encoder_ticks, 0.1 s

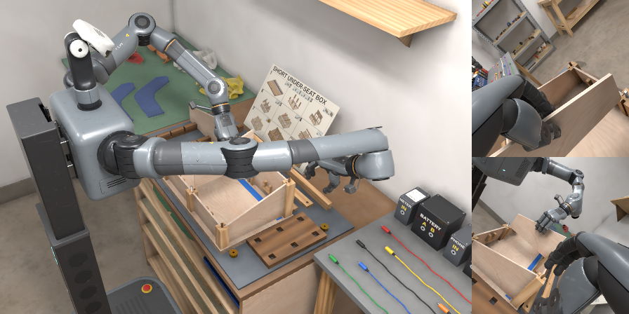R joints 87 70 -92 33 161 -115 -107, 545 -447 301, -5 31 -95, -17 93 31, 46, tips 17 16 123, 26 78 125, 6 78 125, -13 40 66. L joints 107 46 -110 100 -29 34 116, 434 -100 221, 0 -3 -100, 18 98 -3, 0, tips 17 -39 123, 24 -56 124, 6 -53 124, -13 -50 120. Torso joints 709. Base. Camera -204 -1165 1196, 42 66 -62, 84 -54 1
3036,2844,1000,2427,3880,741,829,46,17,16,123,26,78,125,6,78,125,-13,40,66,3266,2572,796,3190,1714,2433,3362,0,17,-39,123,24,-56,124,6,-53,124,-13,-50,120,709,0,0,2048

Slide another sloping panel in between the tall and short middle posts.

3036,2846,1000,2430,3881,742,830,46,17,16,123,27,78,125,6,78,125,-13,40,67,3259,2567,792,3186,1712,2424,3362,0,22,-69,109,23,-41,117,6,-41,118,-13,-47,119,709,0,0,2048
